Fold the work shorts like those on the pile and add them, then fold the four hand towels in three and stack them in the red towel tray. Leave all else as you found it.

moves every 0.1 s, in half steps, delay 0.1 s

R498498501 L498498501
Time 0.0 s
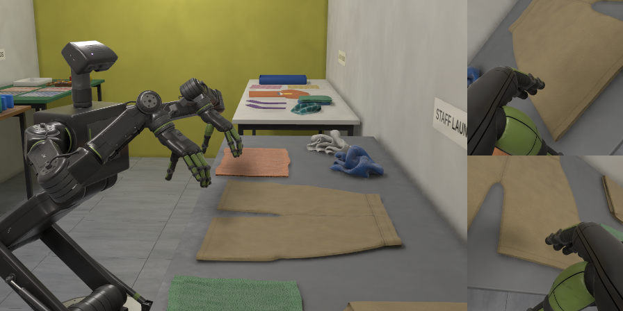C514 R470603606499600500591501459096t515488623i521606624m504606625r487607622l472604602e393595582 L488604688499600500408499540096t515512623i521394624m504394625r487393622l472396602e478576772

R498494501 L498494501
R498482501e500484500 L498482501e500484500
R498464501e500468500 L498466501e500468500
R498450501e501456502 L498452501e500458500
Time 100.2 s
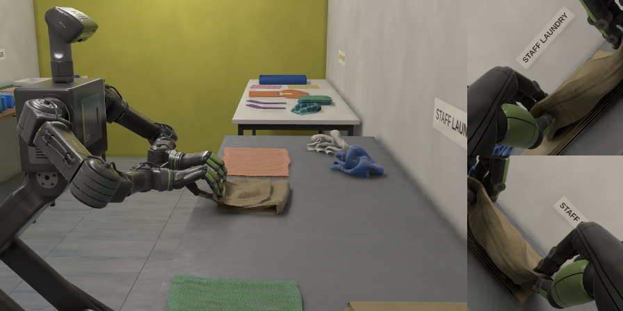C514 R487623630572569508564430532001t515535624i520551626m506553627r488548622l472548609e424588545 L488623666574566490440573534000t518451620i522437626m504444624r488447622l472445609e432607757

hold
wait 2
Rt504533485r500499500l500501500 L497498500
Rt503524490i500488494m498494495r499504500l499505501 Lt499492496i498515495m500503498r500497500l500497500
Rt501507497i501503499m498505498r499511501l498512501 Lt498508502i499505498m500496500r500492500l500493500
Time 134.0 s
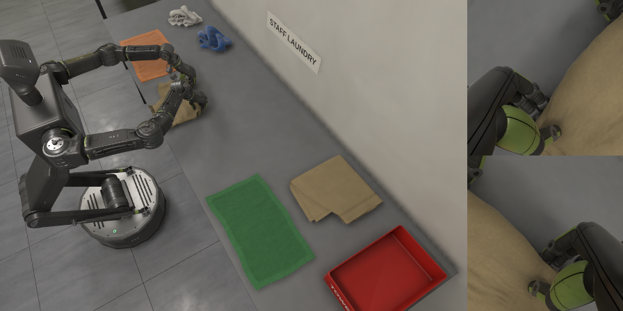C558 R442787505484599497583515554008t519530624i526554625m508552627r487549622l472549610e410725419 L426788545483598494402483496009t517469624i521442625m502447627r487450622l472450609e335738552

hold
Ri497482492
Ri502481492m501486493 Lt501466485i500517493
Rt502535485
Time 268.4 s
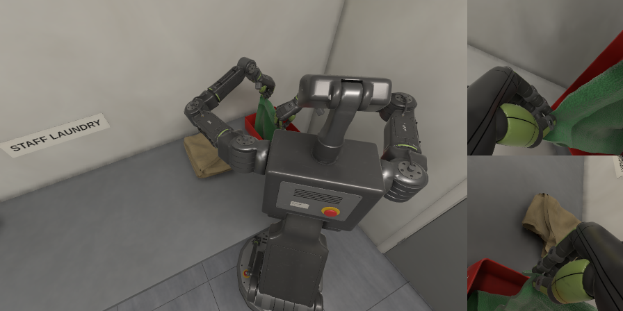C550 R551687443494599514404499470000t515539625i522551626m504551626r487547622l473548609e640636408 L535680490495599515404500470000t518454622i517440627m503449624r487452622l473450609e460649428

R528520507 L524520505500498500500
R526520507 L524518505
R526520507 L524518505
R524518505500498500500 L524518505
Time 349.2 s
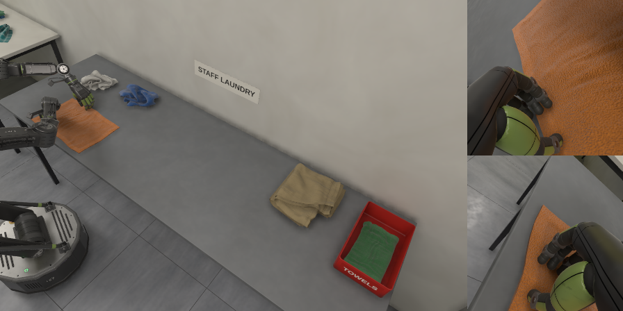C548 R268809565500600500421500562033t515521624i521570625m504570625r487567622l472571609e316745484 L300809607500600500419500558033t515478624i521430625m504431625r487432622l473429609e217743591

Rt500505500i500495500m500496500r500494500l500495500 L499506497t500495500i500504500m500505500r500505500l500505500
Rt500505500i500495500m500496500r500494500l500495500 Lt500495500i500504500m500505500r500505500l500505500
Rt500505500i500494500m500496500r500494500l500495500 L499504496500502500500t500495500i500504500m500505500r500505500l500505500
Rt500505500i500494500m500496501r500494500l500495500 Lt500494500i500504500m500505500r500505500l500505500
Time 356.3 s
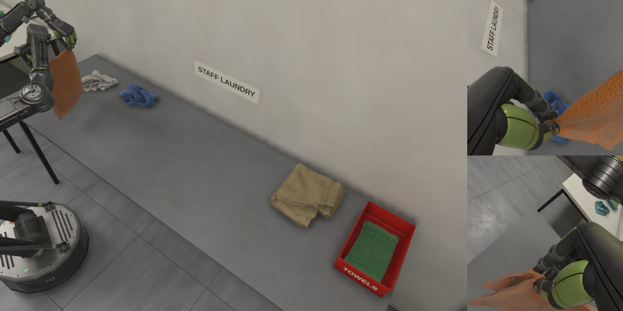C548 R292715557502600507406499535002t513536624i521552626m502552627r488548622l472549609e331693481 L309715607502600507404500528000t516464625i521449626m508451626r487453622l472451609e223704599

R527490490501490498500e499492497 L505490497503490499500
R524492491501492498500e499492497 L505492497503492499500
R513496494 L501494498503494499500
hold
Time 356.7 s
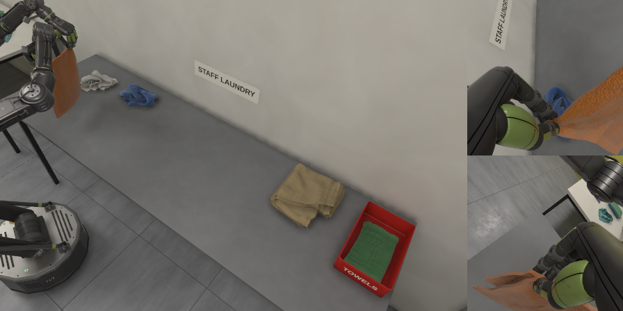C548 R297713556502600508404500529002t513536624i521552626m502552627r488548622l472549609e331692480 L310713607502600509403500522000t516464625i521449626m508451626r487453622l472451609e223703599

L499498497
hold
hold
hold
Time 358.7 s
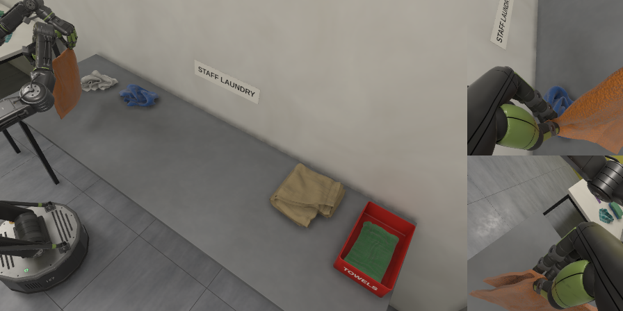C548 R297713556502600507404500529002t513536624i521552626m502552627r488548622l472549609e331692480 L311714607502600509402500522000t516464625i521449626m508451626r487453622l472451609e223704599

hold
hold
hold
hold
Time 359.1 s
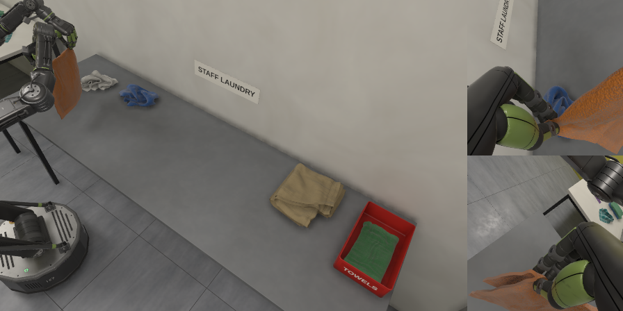C548 R297713556502600507404500529002t513536624i521552626m502552627r488548622l472549609e331692480 L311714607502600509402500522000t516464625i521449626m508451626r487453622l472451609e223704599

hold
hold
B502498500
B504495499
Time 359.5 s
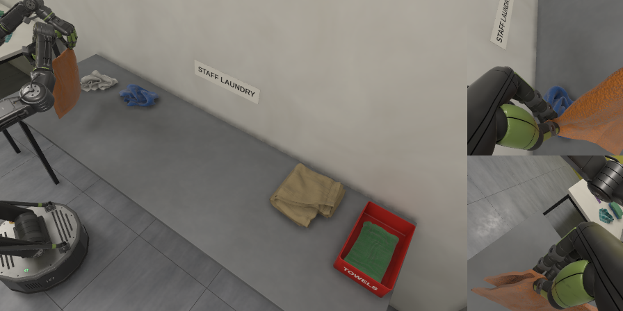C548 R297713556502600507404500529002t513536624i521552626m502552627r488548622l472549609e332692480 L311714607503600509402501522000t516464625i521449626m508451626r487453622l472451609e224704599

R501498496502500501500 B506492498
B508489498
B511487498
B513484497
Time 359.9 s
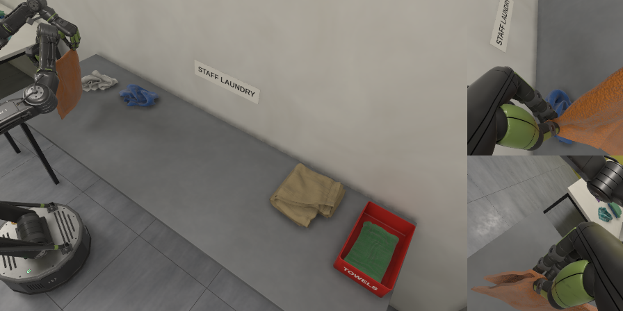C548 R303713554502600508405500530002t513536624i521552626m502552627r488548622l472549609e337692478 L317714605502600509403500523000t516464625i521449626m508451626r487453622l472451609e230703597

B515481496
B517479496
B520476495
R502498494 B521474495
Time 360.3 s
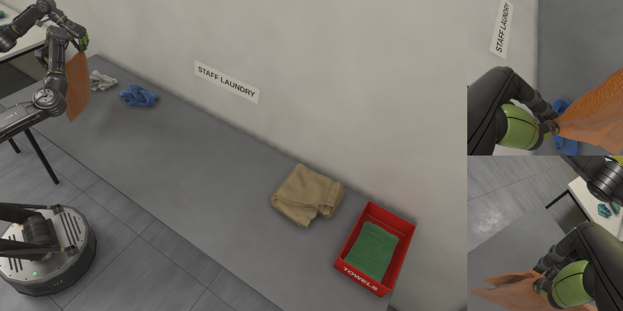C548 R313713551502600508405500531002t513536624i521552626m502552627r488548622l472549609e345692475 L328714601503600509403501524000t516464625i521449626m508451626r487453622l472451609e239703595

B523471495
B525468494
B527466493
B529464493
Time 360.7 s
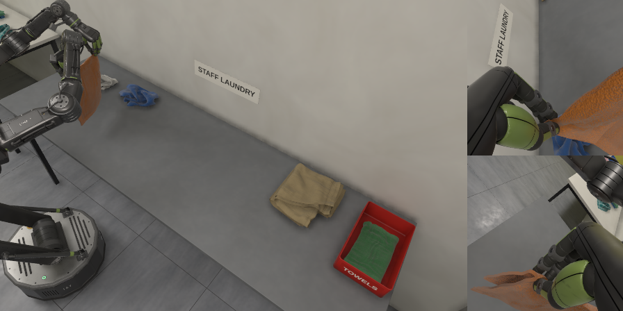C548 R333713543502600508405500533002t513536624i521552626m502552627r488548622l472549609e366692466 L349714594503600509403501526000t516464625i521449626m508451626r487453622l472451609e262703589

B531462493
B533459492
B534457492
B535456492
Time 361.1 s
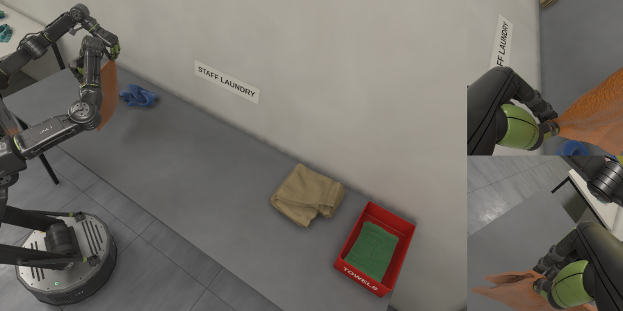C548 R354714536503600508406500535002t513536624i521552626m502552627r488548622l472549609e381692459 L370714586503600508404501528000t516464625i521449626m508451626r487453622l472451609e280703584

B537454491
B538452490
B539450490
B540449490
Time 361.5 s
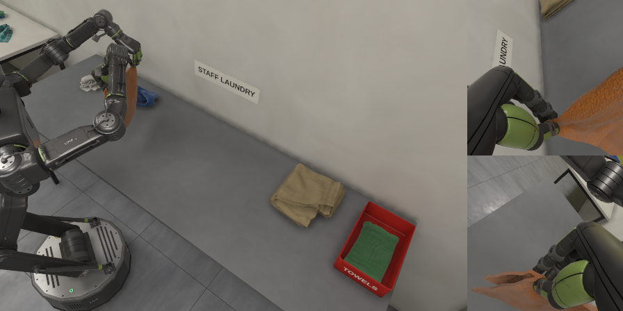C548 R384714523503600508407500538002t513536624i521552626m502552627r488548622l472549609e412692444 L402714573503600508405500531000t516464625i521449626m508451626r487453622l472451609e315703572

B542447490
B543446490
B544445490
B544445489
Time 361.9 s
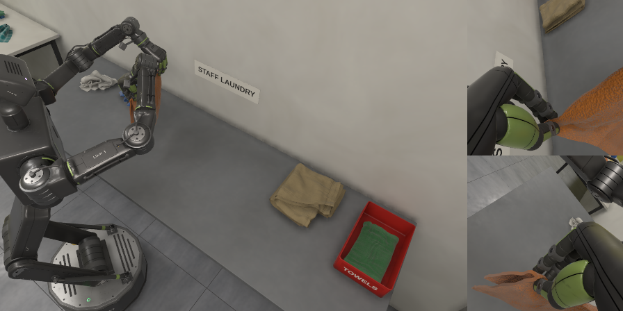C548 R415713510503600508409500540002t512536624i521552626m502552627r488548622l472549609e440692430 L435714558503600508406500534000t516464625i521449626m508451626r487453622l472451609e347703561

B544444489
B545442489
B546442489
B547441489
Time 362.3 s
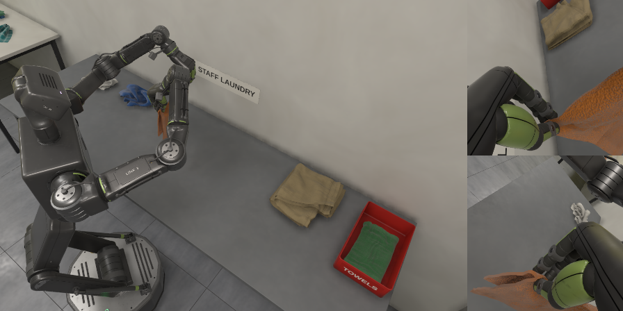C548 R446713494503600508410500543002t512535624i521552626m502552627r488548622l472549609e469692413 L468714542504600508407501537000t516464625i521449626m508451626r487453622l472451609e381703547

B547441489
B548440489
B548440488
B547440488
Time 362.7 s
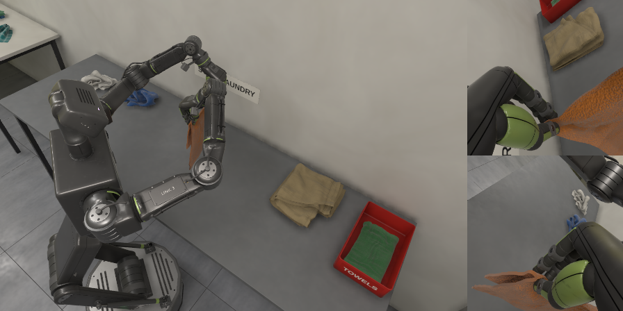C548 R475713479504600508411500546002t512535624i521552626m502552627r488548622l472549609e492692400 L498714527504600508408500539000t516464625i521449626m508451626r487453622l472451609e406703536

B547441489
B546442489
B546442489
B545443489
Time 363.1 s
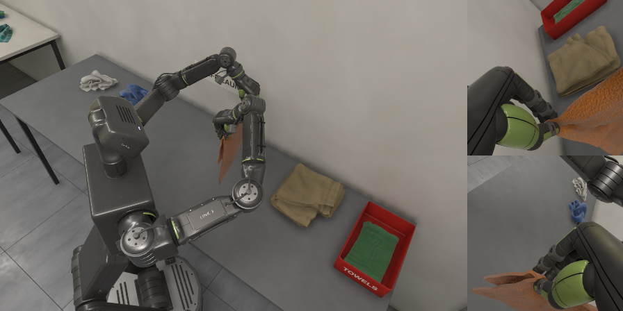C548 R511714458504600507413500550002t512535624i521552626m502552627r488548622l472549609e528692377 L536714505504600508410500543000t516464625i521449626m508451626r487453622l472451609e449704517

B545443489
B544444489
B544444490
B543446490
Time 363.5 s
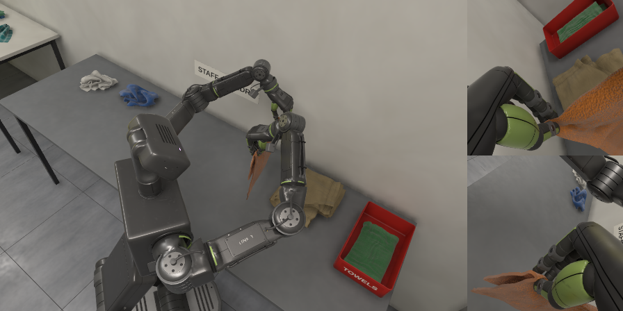C548 R541713440504600507415500552002t512535624i521552626m502552627r488548622l472549609e555692358 L567714486504600508411500546000t516464625i521449626m508451626r487453622l472451609e480704500

B543447490
B542448490
B539450490
B538451490
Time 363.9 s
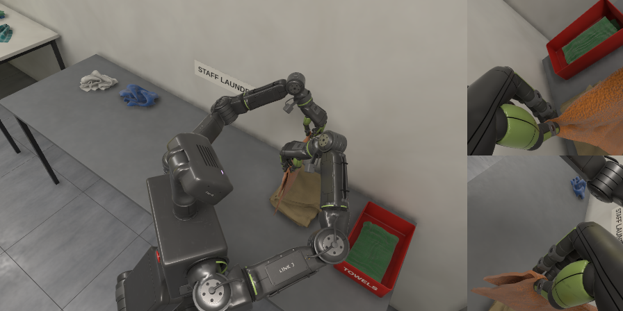C548 R568714422504600507416500555002t512535624i521552626m502552627r488548622l472549609e580692339 L596714467505600508413500549000t517464625i521449626m508451626r487453622l472451609e509704484

B537454491
L494496498500500500500 B536456492
B535456492
B532459492
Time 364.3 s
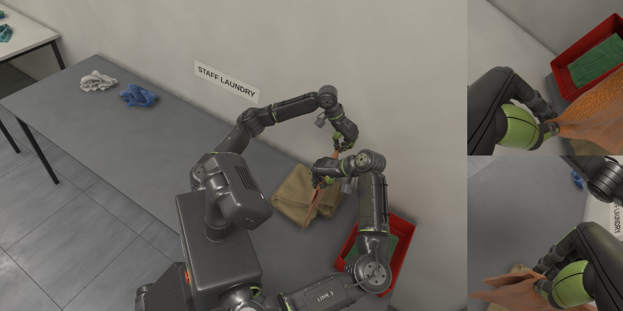C548 R591713406505600507418500557002t512535624i521552626m502552627r488548622l472549609e600692323 L619714451505600507414500551000t517464625i521449626m508451626r487453622l472451609e534704469

B531461492
L497496495 B529463493
B527466494
B526469494
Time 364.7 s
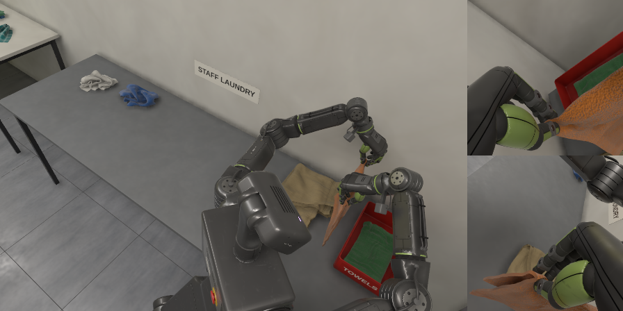C548 R609714392505600507419499559002t512535624i521552626m502552627r488548622l472549609e617692309 L639714435505600507415500553000t517464625i521449626m508451626r487453622l472451609e554703457

B524471494
B522472495
B520475496
B518478496
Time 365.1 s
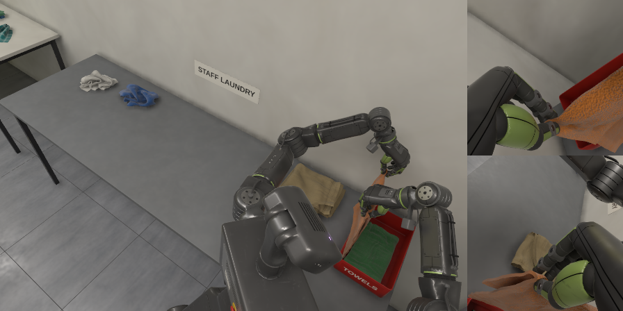C548 R623714382505600507420500560002t512535624i521552626m502552627r488548622l472549609e629692299 L653714425505600507416500554000t517464625i521449626m508451626r487453622l472451609e568703447

B515481496
B513483497
B511486497
B509489498
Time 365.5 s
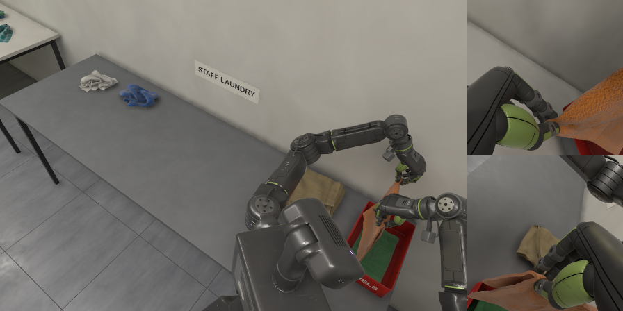C548 R631713375505600507421500561002t512535624i521552626m502552627r488548622l472549609e637692292 L662714418505600507417500555000t517464625i521449626m508451626r487453622l472451609e577703441

B507492498
B505495499
B502497499
hold
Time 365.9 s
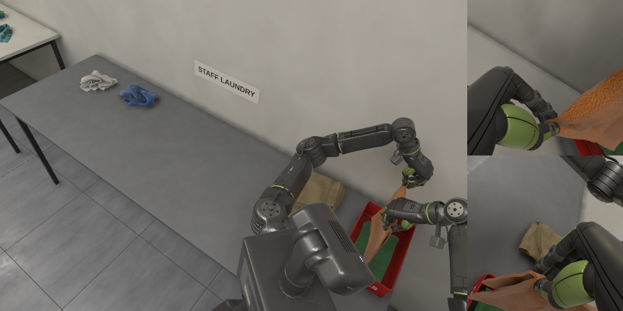C548 R634714373505600507421500561002t512535624i521552626m502552627r488548622l472549609e639692290 L665714415505600507417500555000t517464625i521449626m508451626r487453622l472451609e580704439

hold
hold
hold
hold
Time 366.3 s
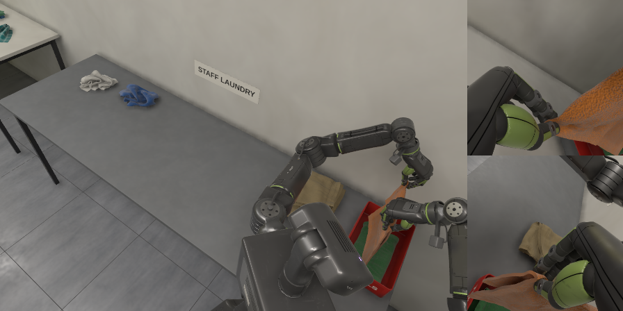C548 R634713373505600507421500561002t512535624i521552626m502552627r488548622l472549609e639692289 L665714415505600507417500555000t517464625i521449626m508451626r487453622l472451609e581703439

hold
hold
hold
hold
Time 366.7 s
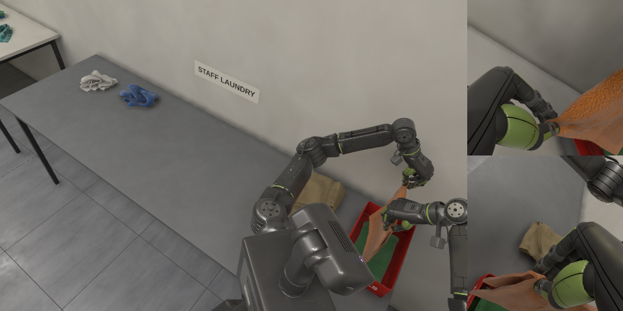C548 R634714372505600507421500561002t512535624i521552626m502552627r488548622l472549609e639692289 L665714415505600507417500555000t517464625i521449626m508451626r487453622l472451609e581703439

hold
hold
hold
hold
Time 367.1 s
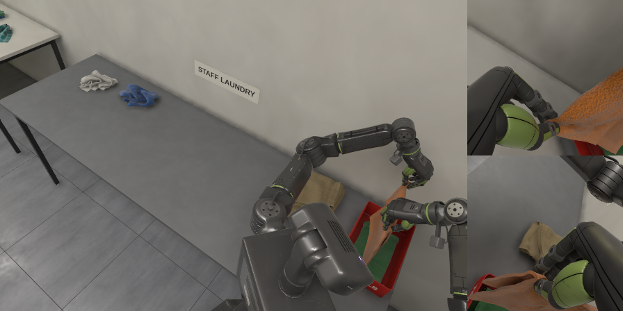C548 R634713372505600507421500561002t512535624i521552626m502552627r488548622l472549609e639692289 L665714415505600507417500555000t517464625i521449626m508451626r487453622l472451609e581703439

hold
hold
hold
hold
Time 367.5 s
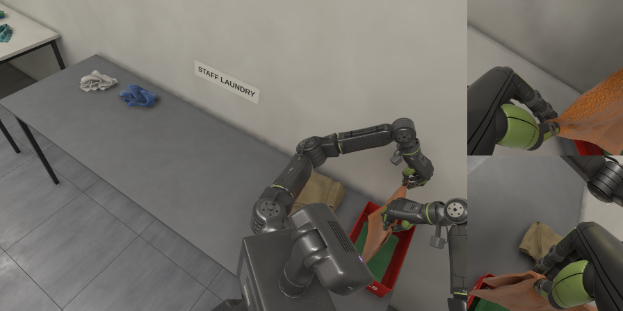C548 R634713372505600507421500561002t512535624i521552626m502552627r488548622l472549609e639692289 L665714415505600507417500555000t517464625i521449626m508451626r487453622l472451609e581703439

hold
hold
hold
hold
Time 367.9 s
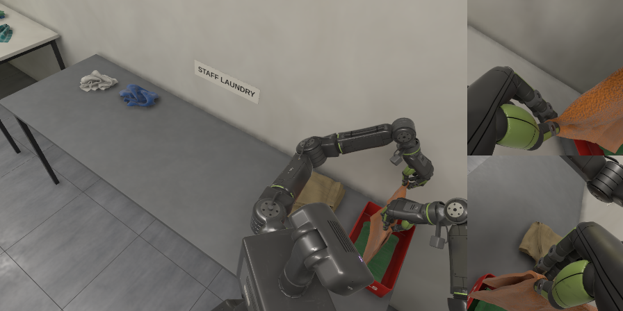C548 R634713372505600507421500561002t512535624i521552626m502552627r488548622l472549609e639692289 L665714415505600507417500555000t517464625i521449626m508451626r487453622l472451609e581703439

hold
hold
hold
hold
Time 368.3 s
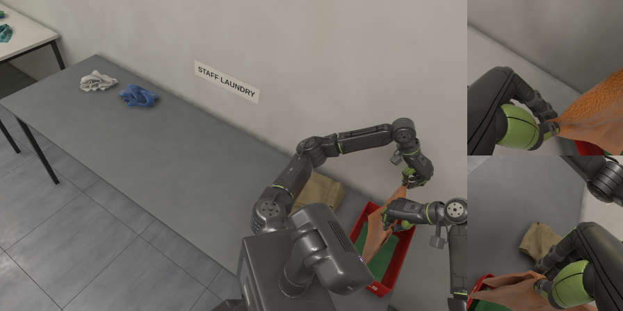C548 R634713372505600507421500561002t512535624i521552626m502552627r488548622l472549609e639692289 L665714415505600507417500555000t517464625i521449626m508451626r487453622l472451609e581703439

hold
hold
hold
hold
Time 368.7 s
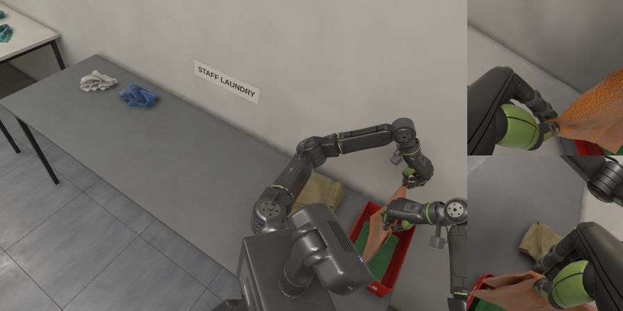C548 R634713372505600507421500561002t512535624i521552626m502552627r488548622l472549609e639692289 L665714415505600507417500555000t517464625i521449626m508451626r487453622l472451609e581703439

R498498499 L498498499
L500498500
R501498504 L501496503
R504498508503502499500 L504496506503502499500
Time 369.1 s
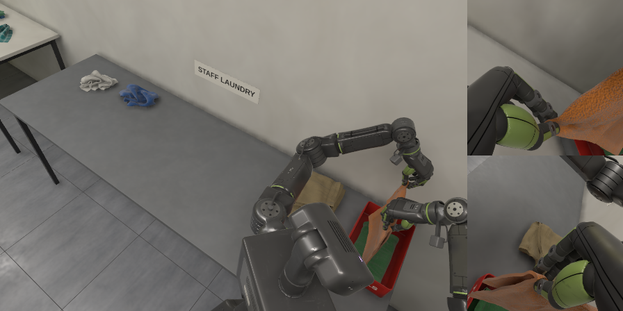C548 R634714373505600507421500561002t512535624i521552626m502552627r488548622l472549609e639692290 L665714416505600507417500555000t517464625i521449626m508451626r487453622l472451609e581703438

R504498512503502497500 L506498513
R508498515503502497500e493488515 L510498516503502497500
R508500521503502497500e490480518 L512498521503502497500
R508500526505502497500e487478519 L513498523506504496500
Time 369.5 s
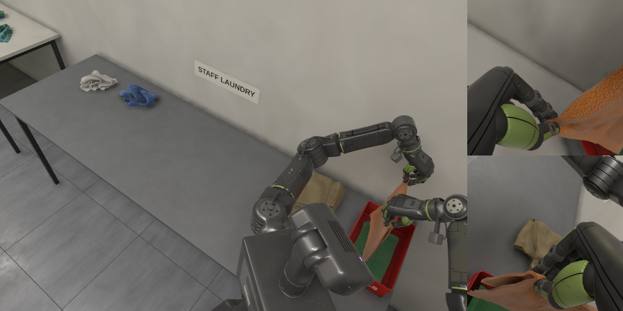C548 R636714378507599509422500562002t512535624i521552626m502552627r488548622l472549609e638690292 L668714420507599509418501557000t517464625i521449626m508451626r487453622l472451609e582703438

R508502528506504496500e487480519 L511500523506504496500
R506504527506506494500e489482513 L510504522506504496500m497511494
R502514526508506494500e494490511 L508514521508504496500
R498524525508504496500e496496507 L506526519508504494500
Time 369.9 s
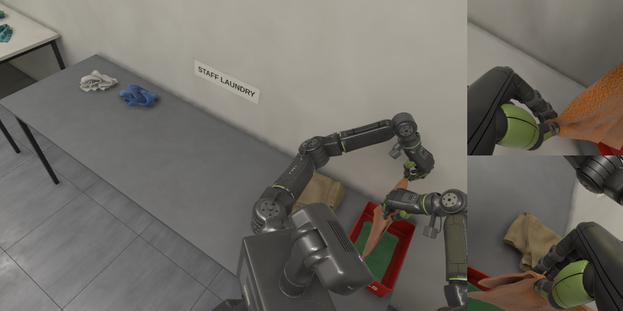C548 R638716385511599513424500565002t512535624i521552626m502552627r488548622l472549609e636686295 L671716426510599513420500560000t517464625i521449626m508451626r487453622l472451609e583703437

R494534519506504496500e499500504 L504534514506504494500
R491536514506506496500e503508497 L497534508503506497500
R489532507e504514499 L495532503503506499500
R489528503500504500500 L494526498
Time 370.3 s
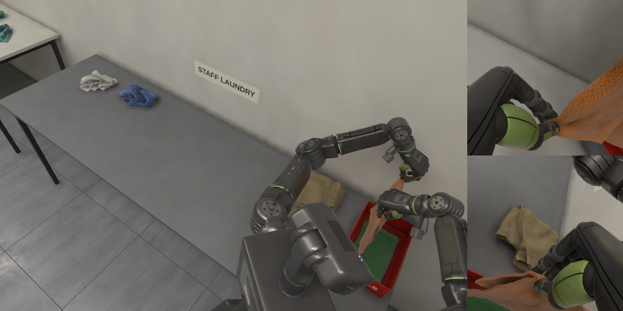C548 R637724389513598516426499567002t511535624i521552626m502552627r488548622l472549609e636687294 L671724429513598516422501563000t517464625i521449626m508451626r487453622l472451609e580707439

R491524501500504500500 L495522496500502500500
R492520499 L496518499500502500500
R494514500500502500500 L496514499
R496508499 L496508499500502500500
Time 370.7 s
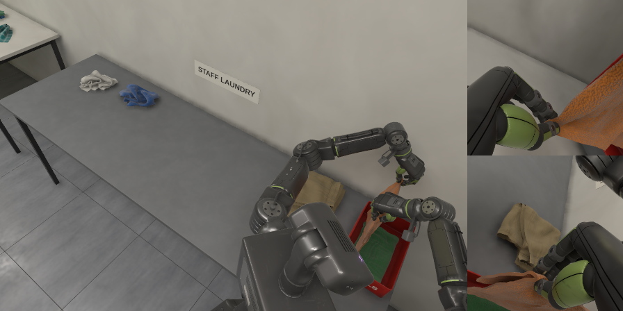C548 R636728390514598516427499569002t511535624i521552626m502552627r488548622l472549609e637689294 L671728429514598516423501564000t517464625i521449626m508451626r487453622l472451609e579710440

R494504498500502500500 L497504497500502500500
R497502497 L499502497
hold
hold
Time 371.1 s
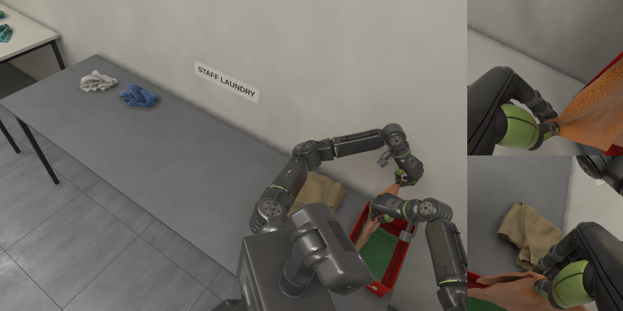C548 R635730390514598515428499569002t511535624i521552626m502552627r488548622l472549609e637690294 L671730429514598515423501564000t517464625i521449626m508451626r487453622l472451609e579710440

hold
hold
hold
hold
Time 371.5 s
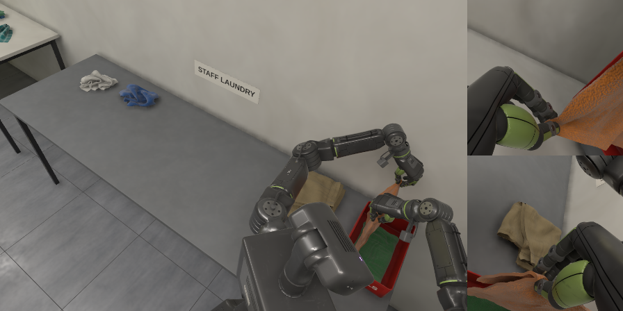C548 R636730390513598515428499569002t511535624i521552626m502552627r488548622l472549609e637690294 L671730429514598515423501564000t517464625i521449626m508451626r487453622l472451609e579710440

R516516484501500498500 L516516482
R535536470 L533536469
R541552465500498500500 L538550468500498500500
R538558468500496500500e511536487 L532556475501494498500
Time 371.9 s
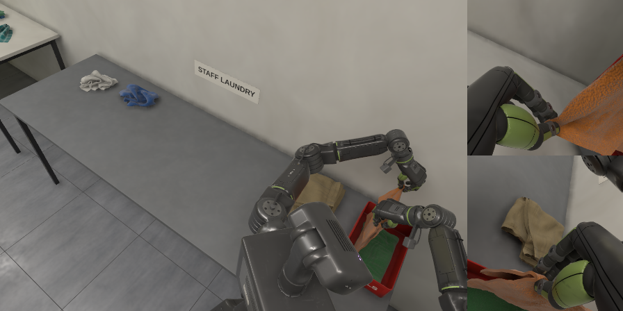C548 R640735386514598515428500569002t511535624i521552626m502552627r488548622l472549609e639692292 L676735425514598515423501564000t517464625i521449626m508451626r487453622l472451609e581712438

R537558470500494500500e508538488 L528558478501494498500
R540558469501494498500e508542488 L529558476500494500500
R545556464501492498500e506542489 L532556473500492500500
R549556459500490500500e503538492 L537556470503490499500
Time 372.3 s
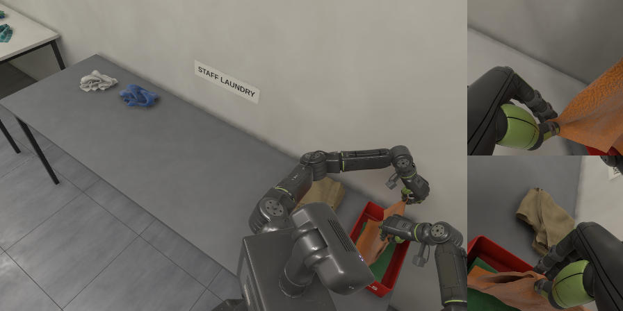C548 R651750379514598516424500565002t512535624i521552626m502552627r488548622l472549609e641703287 L684750420513598516420501560000t517464625i521449626m508451626r487453622l472451609e587718433

R551554460500490500500e499536497 L537552470501490498500
R551552460500492500500e499536504 L537552470500492500500
R545552466e497534508 L535552471
R537552472e497530509 L534550473501498498500
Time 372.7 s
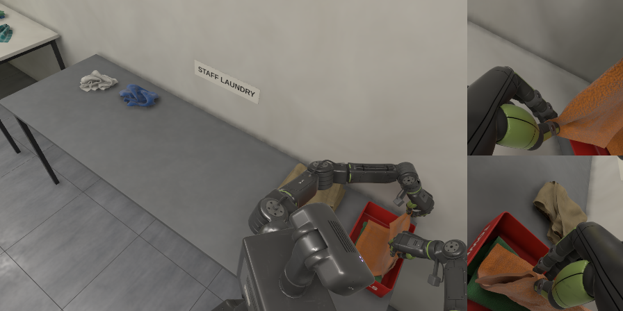C548 R662762371512598517420499560002t512536624i521552626m502552627r488548622l472549609e641711286 L692762414512598517417500555000t517464625i521449626m508451626r487453622l472451609e593723427

R532546475 L532546475
R526536477501500498500 L527534475
R519524481 L519524481
R511512487 L511514487
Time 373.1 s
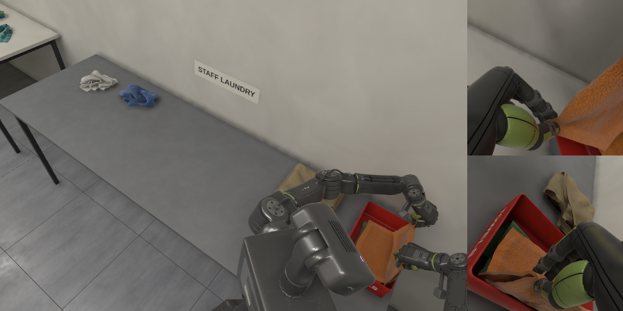C548 R669771367512598517420499560002t512536624i521552626m502552627r488548622l472549609e641716286 L699771409512598517416501555000t517464625i521449626m508451626r487453622l472451609e599725419

R503504492 L503504492
hold
hold
R499498497
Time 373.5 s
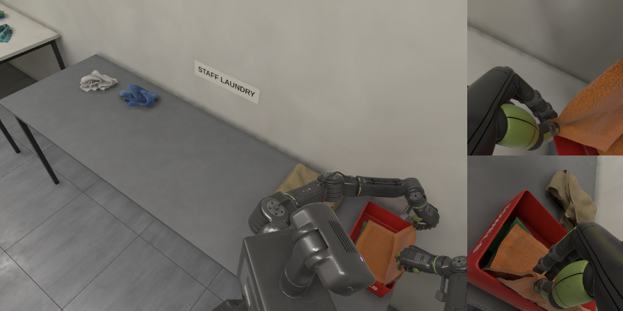C548 R669772366512598517420499560002t512536624i521552626m502552627r488548622l472549609e641716286 L699772409512598517416501555000t517464625i521449626m508451626r487453622l472451609e599726418

hold
hold
hold
hold
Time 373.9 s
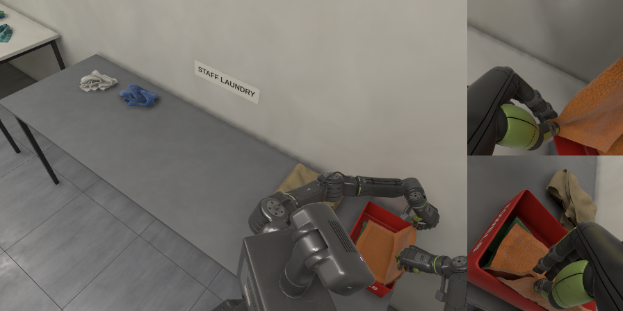C548 R669772366512598517420499560002t512536624i521552626m502552627r488548622l472549609e641716287 L699772409512598517416501555000t517464625i521449626m508451626r487453622l472451609e599726418

hold
hold
hold
hold
L499496497500504500500
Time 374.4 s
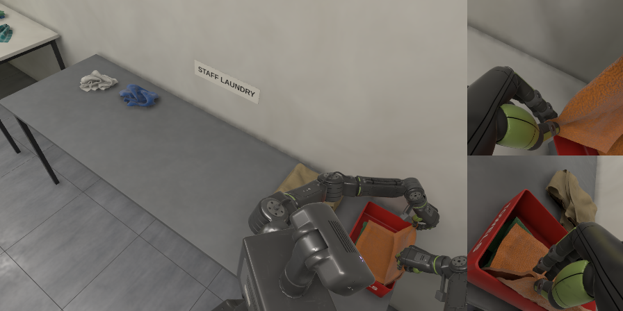C548 R669772366512598517420499560002t512536624i521552626m502552627r488548622l472549609e641716287 L699772409512598517416501555000t517464625i521449626m508451626r487453622l472451609e599726418

R497496495499500497500 L498496499501510498500
R496496494 L496496499499516496500
R496496494499500497500 L496496499498522493500
R496498494499500497500 L496496499498526493500
